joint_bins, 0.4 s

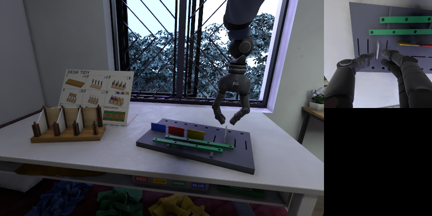R joints 105 56 -125 73 -69 16 20, 821 -647 122, 0 4 -100, 4 100 4, 15, tips 0 -20 177, 15 18 178, -15 18 178. Torso joints 727. Base. Camera 147 -626 367, 89 34 -31, 36 -93 1

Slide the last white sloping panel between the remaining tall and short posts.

121 127 129 127 134 124 130 26 128 128 128 128 128 128 128 128 128 128 128 128 128
